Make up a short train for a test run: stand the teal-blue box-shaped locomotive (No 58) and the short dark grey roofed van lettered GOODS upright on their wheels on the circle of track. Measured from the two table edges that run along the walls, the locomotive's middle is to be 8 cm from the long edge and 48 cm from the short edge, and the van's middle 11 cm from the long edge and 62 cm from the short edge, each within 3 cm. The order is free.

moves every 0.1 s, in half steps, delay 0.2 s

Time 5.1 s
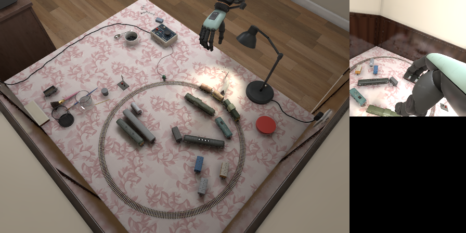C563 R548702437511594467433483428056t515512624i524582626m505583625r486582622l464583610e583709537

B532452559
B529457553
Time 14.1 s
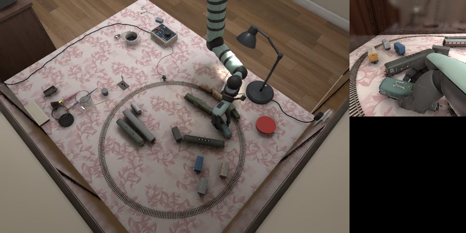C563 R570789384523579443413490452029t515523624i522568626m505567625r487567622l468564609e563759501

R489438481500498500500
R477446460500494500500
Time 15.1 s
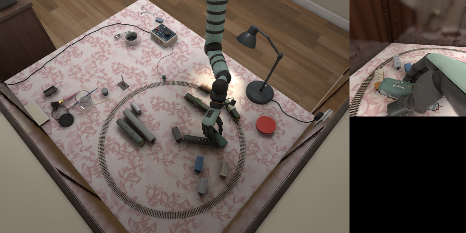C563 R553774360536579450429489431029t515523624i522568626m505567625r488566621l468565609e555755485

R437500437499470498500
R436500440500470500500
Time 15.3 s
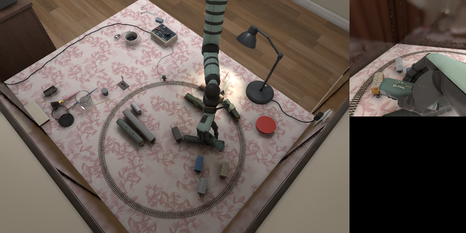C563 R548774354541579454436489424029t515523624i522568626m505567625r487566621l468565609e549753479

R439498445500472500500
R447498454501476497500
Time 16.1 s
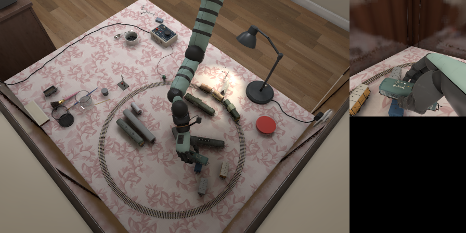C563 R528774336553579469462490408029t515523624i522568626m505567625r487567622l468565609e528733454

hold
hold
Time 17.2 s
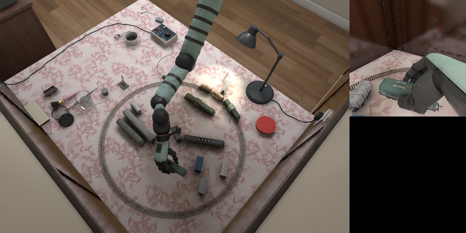C563 R494774321548579461449490415029t515523624i522568626m505567625r487567622l468565609e510733435

B552473443
B546476449
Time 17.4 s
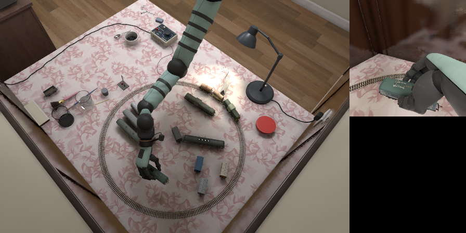C563 R472774314544579457441490420029t515523624i522568626m505567625r487567622l468565609e499733426

B539480457
B529485467
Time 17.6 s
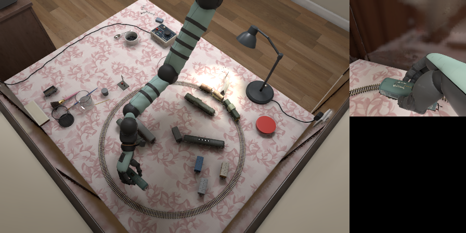C563 R452774309540579453434490425029t515523624i522568626m505567625r487567622l468565609e489733420

B518491479
B507496492
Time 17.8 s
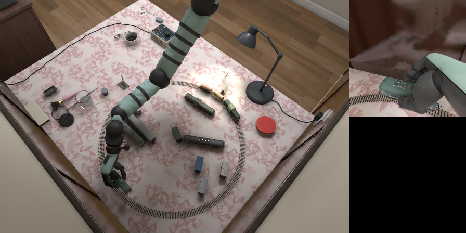C563 R437774307537579451430490430029t515523624i522568626m505567625r487567622l468565609e482732416

hold
hold
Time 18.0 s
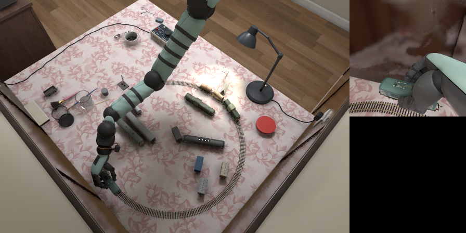C563 R430774307536579450428490431029t515523624i522568626m505567625r487567622l468565609e480732415

hold
hold
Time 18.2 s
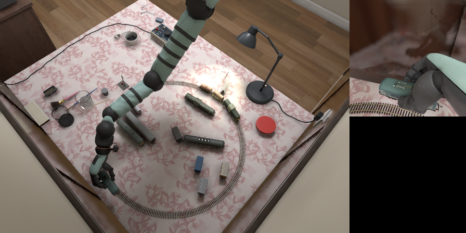C563 R431774307536579450428490431029t515523624i522568626m505567625r487567622l468565609e480733415

hold
R501510497
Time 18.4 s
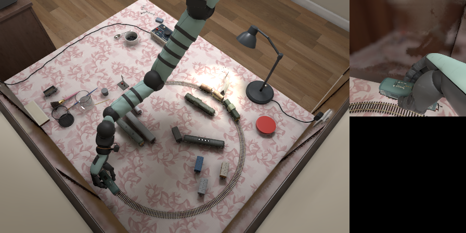C563 R431774307536579450428490431029t515523624i522568626m505567625r487567622l468565609e480733415

R503522494
R506532490499498498500
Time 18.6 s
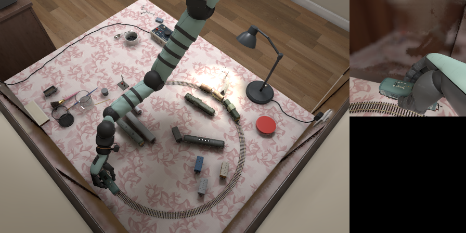C563 R431775307536579450428490431029t515523624i522568626m505567625r487567622l468565609e480732415

R504538491
R502538492499498498500
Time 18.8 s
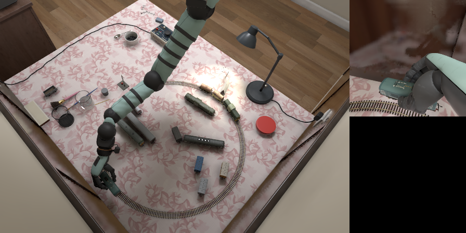C563 R432778306537578450428490431029t515523624i522568626m505567625r487567622l468565609e480732414

R503538494
R500532496
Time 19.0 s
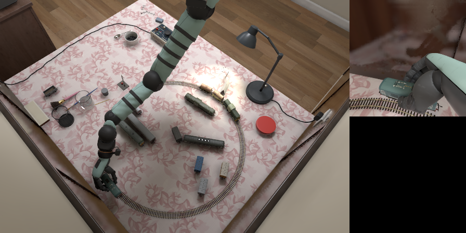C563 R432783305538578450429490430029t515523624i522568626m505567625r487567622l468565609e479730412

R501524497
R500512500
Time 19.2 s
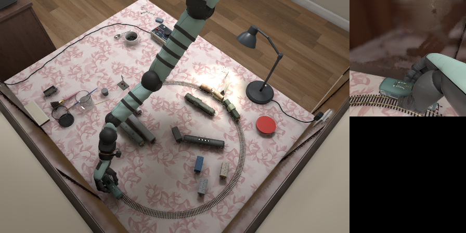C563 R433787305538578450429490430029t515523624i522568626m505567625r487567622l468565609e478728411

Rt503517496i499490497m500496498r500499500l499500500
R498500501
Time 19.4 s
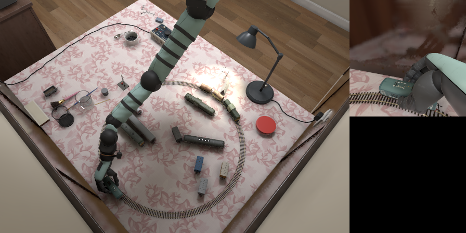C563 R433788304538578450429490430029t515523624i522568626m505567625r487567622l468565609e477727410

hold
hold
R501502502494500506500
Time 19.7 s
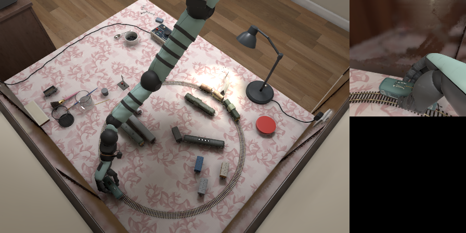C563 R433789305538578450429490430029t515523624i522567626m505567625r487566622l468565609e477727410

R505508504490500510500
R508510507492500509500
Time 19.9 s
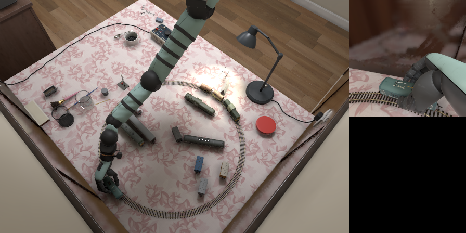C563 R433789304538578450429489430029t515523624i522567626m505567625r487566622l468565609e478728411

R505504504494500506500
R501500502
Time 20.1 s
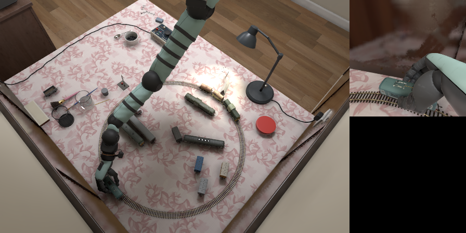C563 R433790305535577447429484431029t515523624i522567626m505567625r487566622l468565609e480731413

R501500502498500501500
R503500501
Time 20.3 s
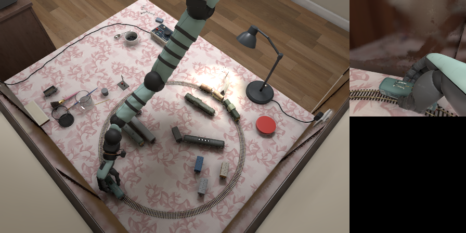C563 R434790305533577445430481431029t515523624i522567626m505567625r487566622l468565609e481732413

R504500502498500501500
R501500502
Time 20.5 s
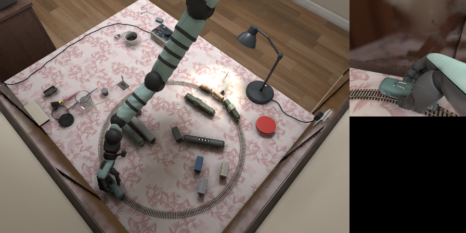C563 R434790306533577445430481431029t515523624i522567626m505567625r487566622l468565609e481733414

R500500500502500499500
R497500499504500495500
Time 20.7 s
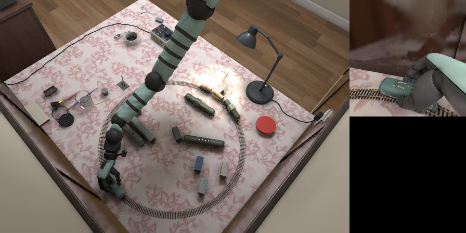C563 R434791306533577445430480431029t515523624i522567626m505567625r487566622l468565609e482734414

R496500498507500492500
R496500498508500491500
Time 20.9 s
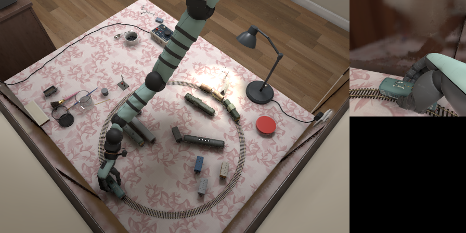C563 R434791306533577445430481431029t515523624i522567626m505567625r488566622l468565609e481733414

R496500498508500493500
R496500498506500494500
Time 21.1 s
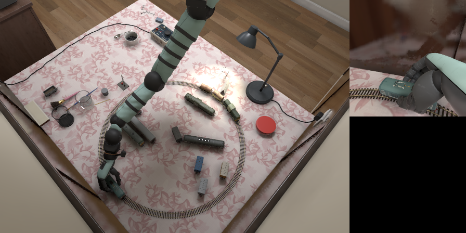C563 R434791306536577447429486431029t515523624i522568626m505567625r488566622l468565609e479730412

R496500498
R499500498502500499500
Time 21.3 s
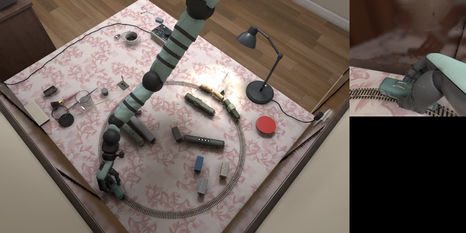C563 R434791305538578449429489430029t515523624i522568626m505567625r488566622l468565609e478728411

hold
hold
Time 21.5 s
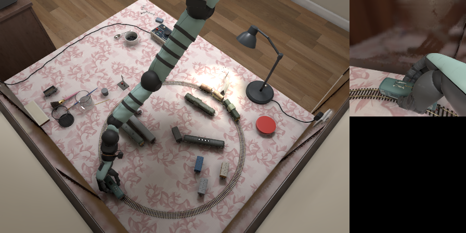C563 R433791305539578450429491430029t515523624i522568626m505567625r488566622l468565609e477727410

hold
Rt501513497i500493498m500497499
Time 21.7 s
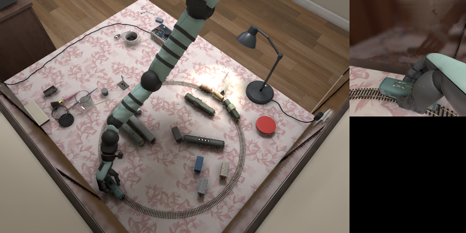C563 R433791305539578450429491430029t515523624i522568626m505567625r488566622l468565609e478727410

Rt500504500i500498500m500499500
R499500498t500499500i500501500m500501500r500501500
Rl500501500
Ri500501500m500501500r500502500l500502500
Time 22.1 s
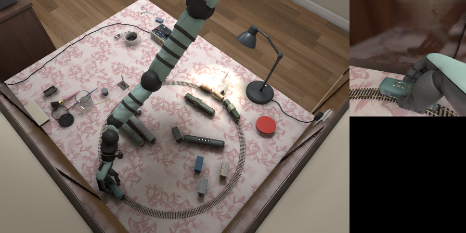C563 R433791305539578450429491430031t515522625i522568626m505568625r487566622l468565609e477727410

Rt500500499i500501500m500502500r500502500
R500500500t500498500i500503500m500503500r500503500l499504500
Rt500494500i501507500m500507500r499508500l498508500
Rt500491500i501510500m500509500r499511500l498512500
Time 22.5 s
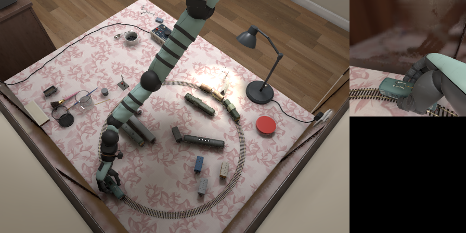C563 R433791305539578450429491430034t515521624i522570626m505569625r487569622l468567609e477727410

Rt500491500i501510500m500510500r499512500
Rt500495500m500507500r499507500l499507500
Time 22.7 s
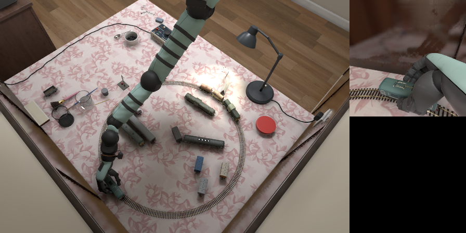C563 R433791305539578450429491430041t515517624i523574626m505573625r487573622l467572609e477727410

Rl499505500
hold
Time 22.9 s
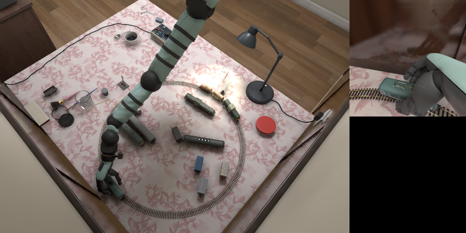C563 R433791305539578450429491430053t515512624i524580626m505580625r486581622l465579609e477727410

hold
hold
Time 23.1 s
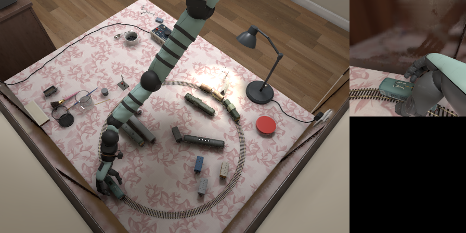C563 R433791305539578450429491430056t515511624i524582626m505582625r486582622l464583609e477727410

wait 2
R500498500
R500494500
R500480500
R500460500
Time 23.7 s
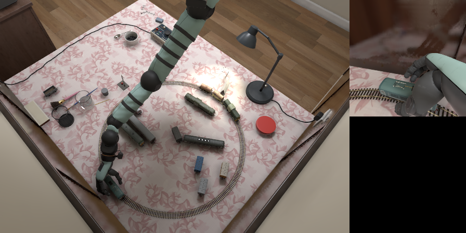C563 R433791305539578450429491430056t515511624i524582626m505582625r486582622l464583609e478728410

R502438503
R510426510
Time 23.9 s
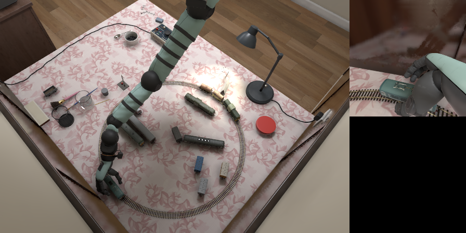C563 R433788305539578450429491430056t515511624i524582626m505582625r486582622l464583609e479730412

R528448530500504500500
R546478548500508500500
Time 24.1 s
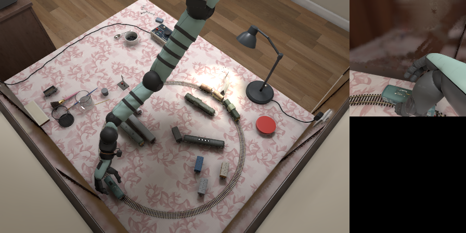C563 R434780306538578450429491430056t515511624i524582626m505582625r486582622l464583609e481733414

R558494561500508500500
R565496569500508500500
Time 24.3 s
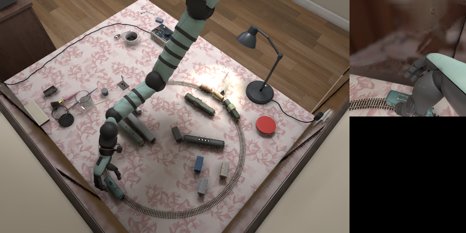C563 R437775310537578450427491432056t515511624i524582626m505582625r486582622l464583609e487740420

R571500577500510500500
R576502581502512499500
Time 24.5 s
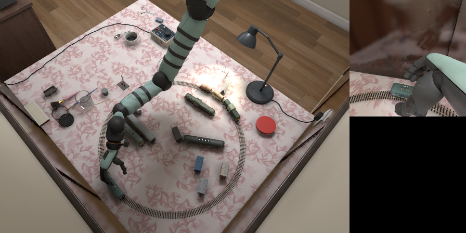C563 R444774317535578448425490435056t515511624i524582626m505582625r486582622l464583609e495747427

R575502579502510499500
R574502578500510500500
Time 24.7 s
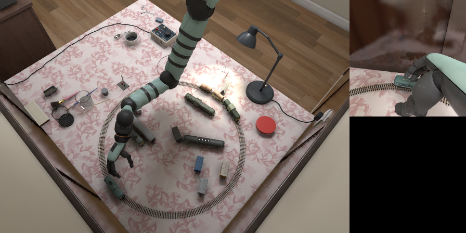C563 R452774326532579447422490438056t515511624i524582626m505582625r486582622l464583609e504754435

R575502579500510500500
R575502579500510500500
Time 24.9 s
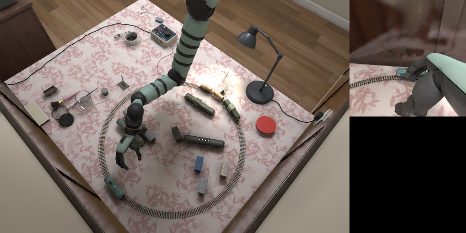C563 R459774334530579446419490442056t515511624i524582626m505582625r486582622l464583609e514757444

R572502579500512500500
R575502579500512500500
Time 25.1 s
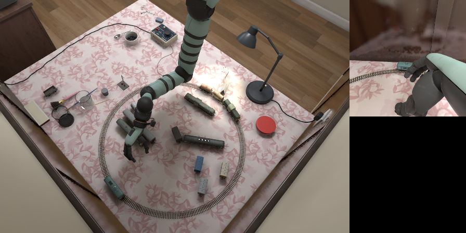C563 R468774343527579445417490445056t515511624i524582626m505582625r486582622l464583609e523760452

R575502579502510499500
R571502577503510501500
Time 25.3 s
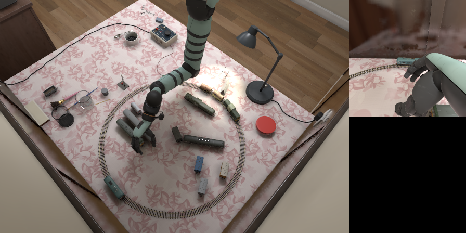C563 R476774352524579444414490449056t515511624i524582626m505582625r486582622l464583609e533760463

R567500573501510502500
R556502562500510500500
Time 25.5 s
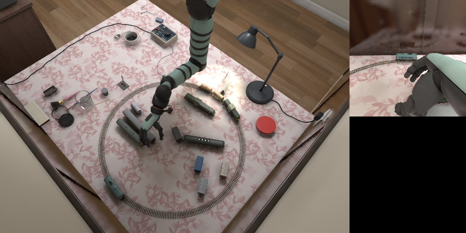C563 R484774361522579443412490453056t515511624i524582626m505582625r486582622l464583609e541758474

R545502550500508500500
R537500541501506502500
